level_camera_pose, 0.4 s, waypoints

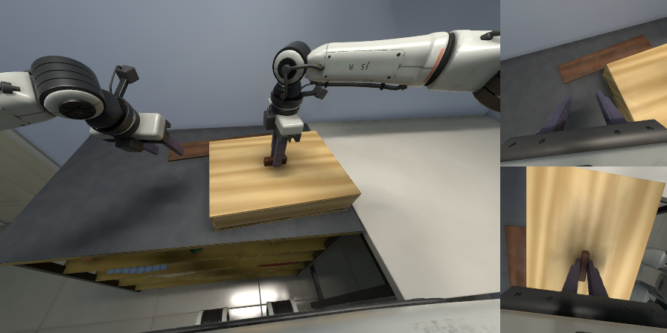R 78 361 355, -1 100 0, 17 0 -99, 17. L -236 321 354, 1 87 50, 100 0 -3, 62. Base. Camera 472, 0 74 67, 100 0 0
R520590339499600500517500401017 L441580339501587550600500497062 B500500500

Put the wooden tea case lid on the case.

R520595339499600500517500401009 L441580339502587550600500496062
